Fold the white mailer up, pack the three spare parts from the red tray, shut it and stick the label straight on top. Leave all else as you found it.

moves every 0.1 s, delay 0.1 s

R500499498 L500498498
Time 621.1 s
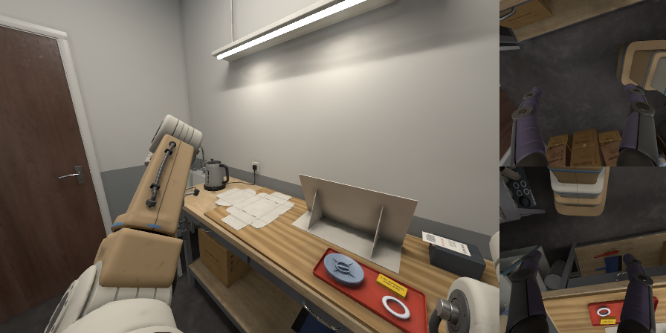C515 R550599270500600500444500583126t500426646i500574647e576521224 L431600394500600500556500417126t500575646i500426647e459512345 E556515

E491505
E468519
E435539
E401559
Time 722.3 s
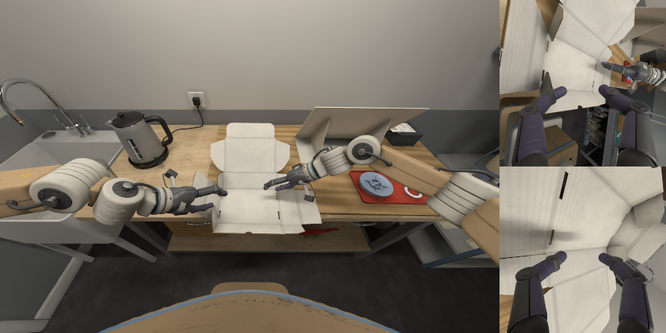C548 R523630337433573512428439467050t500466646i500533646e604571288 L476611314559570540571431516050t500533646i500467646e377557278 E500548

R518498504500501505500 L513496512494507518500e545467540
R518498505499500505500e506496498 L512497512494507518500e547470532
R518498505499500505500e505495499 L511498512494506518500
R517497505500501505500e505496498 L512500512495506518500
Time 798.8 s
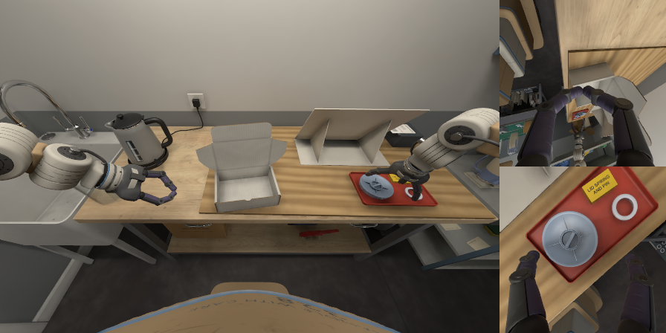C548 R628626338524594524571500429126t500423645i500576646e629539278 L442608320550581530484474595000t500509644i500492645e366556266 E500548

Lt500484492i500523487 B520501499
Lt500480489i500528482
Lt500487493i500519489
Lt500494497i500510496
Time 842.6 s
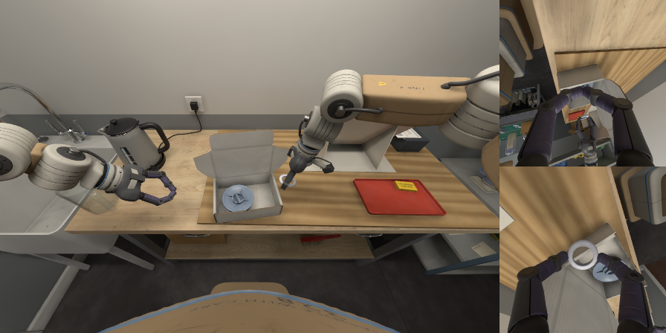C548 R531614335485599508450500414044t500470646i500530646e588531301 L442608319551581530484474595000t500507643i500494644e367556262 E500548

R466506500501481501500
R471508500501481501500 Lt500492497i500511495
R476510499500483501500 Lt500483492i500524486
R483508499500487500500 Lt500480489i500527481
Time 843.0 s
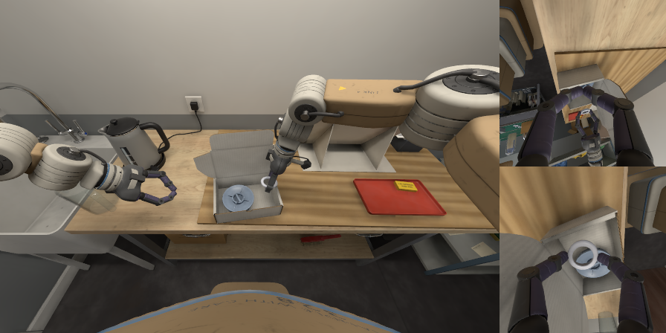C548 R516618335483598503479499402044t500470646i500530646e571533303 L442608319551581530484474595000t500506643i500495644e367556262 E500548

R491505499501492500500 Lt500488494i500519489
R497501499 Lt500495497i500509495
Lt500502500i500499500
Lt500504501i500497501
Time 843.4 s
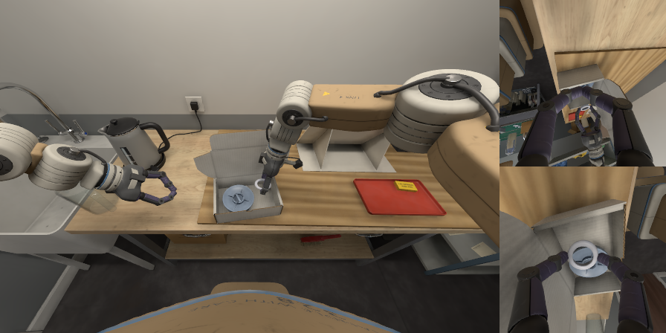C548 R513620335483598502486500401044t500470646i500530646e567534303 L442608319551581530484474595000t500506643i500494644e367556262 E500548

hold
Lt500498499i500504498
Lt500488494i500517491
Lt500480489i500528482
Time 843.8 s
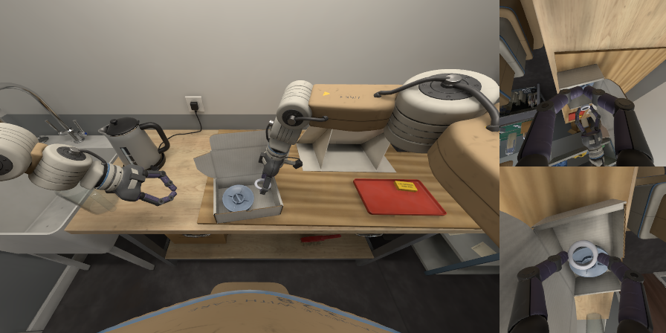C548 R513620335483598502486500401044t500470646i500530646e567534303 L442608319551581530484474595000t500507643i500495644e367556262 E500548

R503499498 Lt500484492i500522486
R504499498 Lt500491496i500513493
Lt500498499i500504498
Lt500504501i500496502
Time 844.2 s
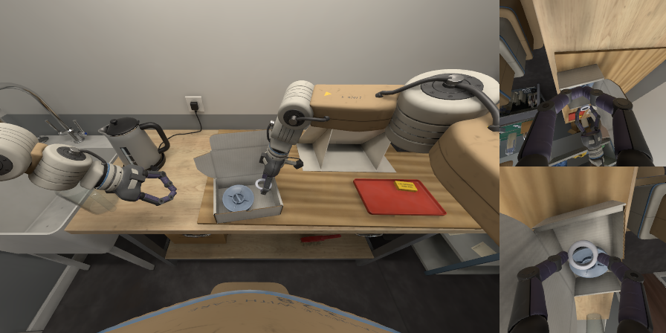C548 R513620335483598502486500401044t500470646i500530646e568534303 L442608319551581530484474595000t500506643i500495644e367556262 E500548

R501499499
hold
Lt500494498i500509496
Lt500484493i500522488
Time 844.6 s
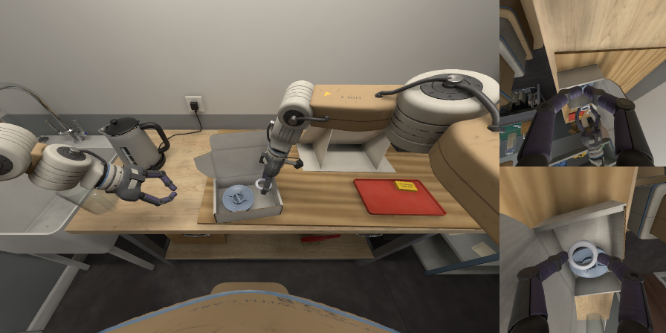C548 R513620335483598502486500401044t500470646i500530646e568534303 L442608319551581530484474595001t500509643i500492645e367556262 E500548

Lt500480490i500528482
Lt500486493i500520488
Lt500494497i500511494
Lt500501500i500502499
Lt500504501i500497501
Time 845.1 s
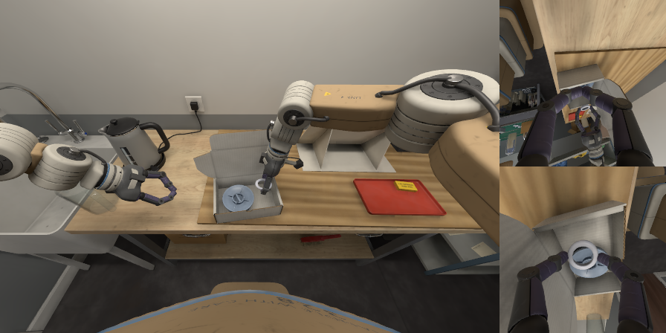C548 R513620335483598502486500401044t500470646i500530646e568534303 L442608319551581530484474595000t500506643i500494644e367556262 E500548

Li500497501
Li500498501
Lt500491496i500513494
Lt500482491i500525485
Lt500481490i500527483
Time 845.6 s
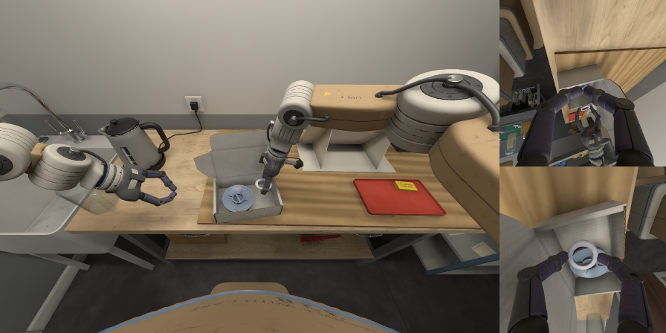C548 R513620335483598502486500401044t500470646i500530646e568534303 L442608319551581530484474595000t500507643i500495644e367556262 E500548

Lt500489494i500518490
Lt500496498i500508496
Lt500503501i500499501
Lt500504501i500497502
hold
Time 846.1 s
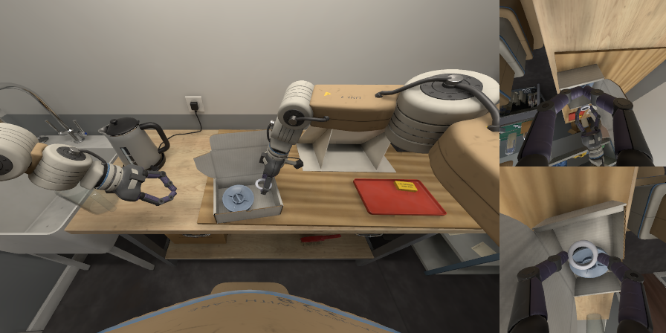C548 R513620335483598502486500401044t500470646i500530646e568534303 L442608319551581530484474595000t500508643i500493645e367556262 E500548

Lt500499499i500502499
Lt500488495i500516491
R501501498500499500500 Lt500480490i500527482
R502514499 Lt500484492i500523486
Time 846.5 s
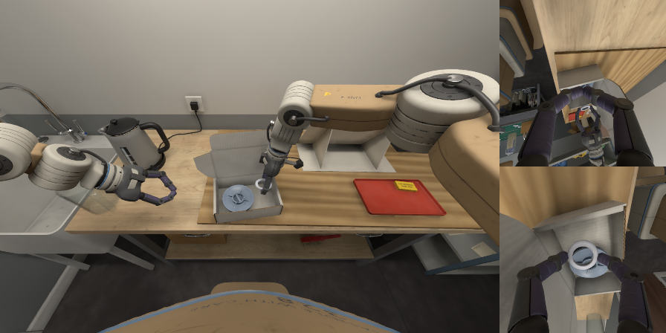C548 R513620335483598502486500401044t500470646i500530646e568534303 L442608319551581530484474595000t500506643i500495644e367556262 E500548

R502527500500499500500 Lt500492496i500514493
R501531500500499500500e490518501 Lt500499499i500505498
R501529499500499500500 Lt500504502i500497502
R501528499 Lt500503501
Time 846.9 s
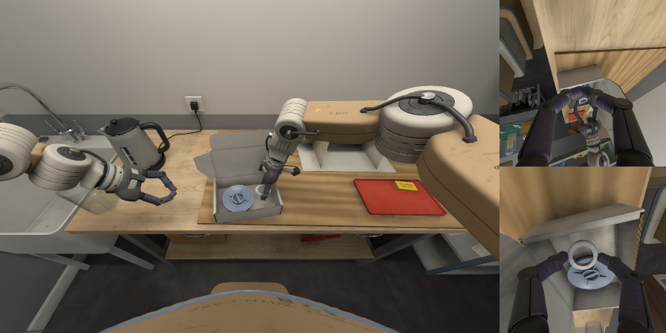C548 R513631336483599501488499401044t500470646i500530646e566540303 L442608319551581530484474595000t500507643i500494644e367556262 E500548

R501525498
R501518498 Lt500492496i500511494
R502511499 Lt500483491i500524485
R502504499 Lt500481490i500527482
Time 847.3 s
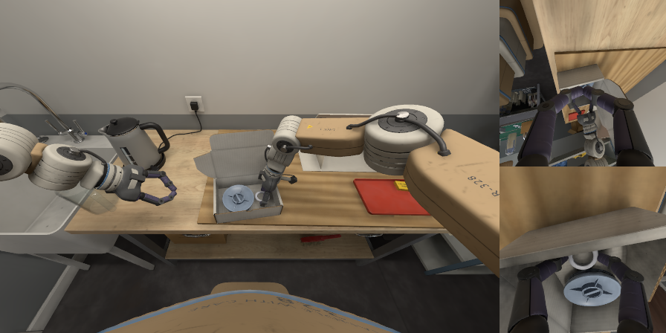C548 R513642336483599501488499401044t500470646i500530646e563547303 L442608319551581530484474595000t500506642i500495644e367556262 E500548

Lt500488494i500518489
Lt500495498i500509496
Lt500502501i500500501
Lt500504501i500497501
hold
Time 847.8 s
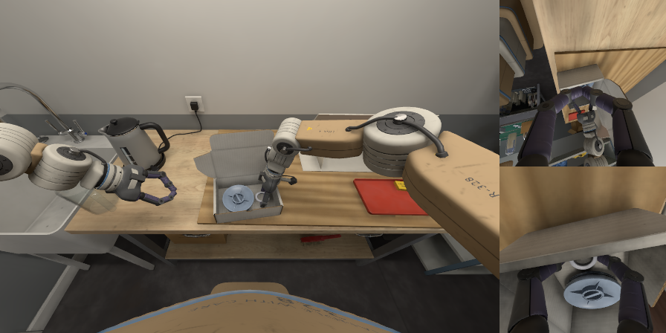C548 R513642336483599502488500401044t500470646i500530646e563548303 L442608319551581530484474595000t500507643i500494645e367556262 E500548

hold
Lt500491496i500513494
Lt500482491i500525485
Lt500481490i500527483
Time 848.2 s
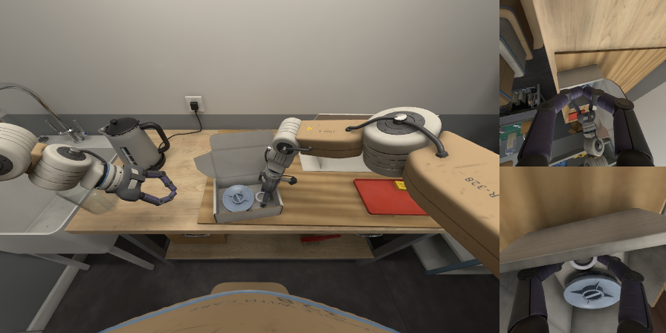C548 R513642336483598502488499401044t500470646i500530646e563548303 L442608319551581530484474595000t500506643i500495644e367556262 E500548

Lt500488494i500517490
Lt500496498i500508496
Lt500502501i500499501
Lt500504501i500497502
hold
Lt500498499i500504498
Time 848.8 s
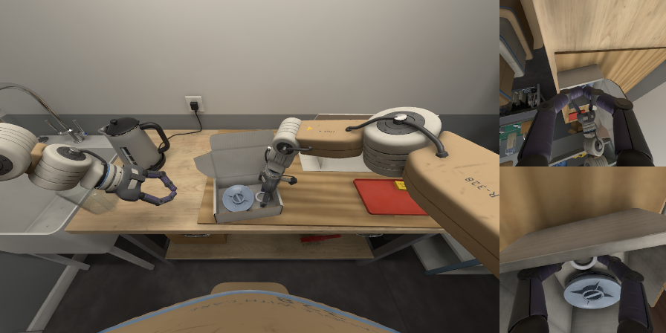C548 R513642336483598502488499401044t500470646i500530646e563548303 L442608319551581530484474595000t500508644i500493645e367556262 E500548

Lt500487494i500517490
Lt500479489i500528481
Lt500482490i500526483
Lt500489494i500517490
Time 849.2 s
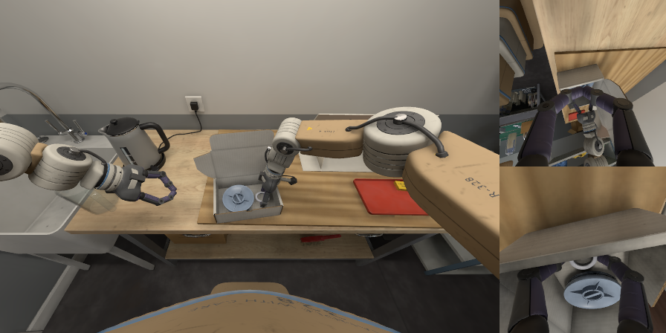C548 R513642336483598502488499401044t500470646i500530646e563548303 L442608319551581530484474595000t500506643i500495643e367556262 E500548

Lt500496498i500508497
Lt500503501i500498501
Lt500504501i500496502
hold
Lt500496498i500506497
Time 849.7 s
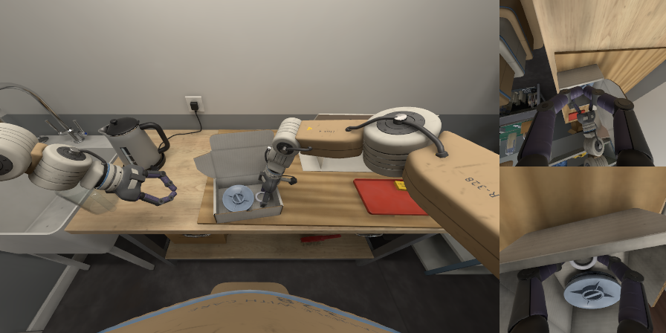C548 R513642336483598502488499401044t500470646i500530646e563548303 L442608319551581530484474595000t500509644i500492645e367556262 E500548

Lt500486493i500520489
Lt500479489i500529481
Lt500484492i500523486
Lt500491496i500514493
Lt500499499i500505498
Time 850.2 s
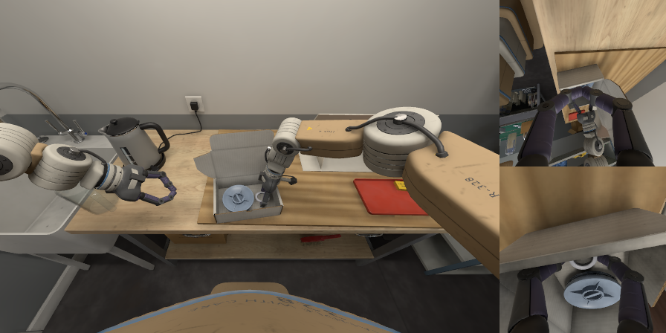C548 R513642336483598502488499401044t500470646i500530646e563548303 L442608319551581530484474595000t500506643i500495644e367556262 E500548

Lt500504502i500497502
Lt500503501
hold
Lt500492496i500511494
Lt500483491i500524485
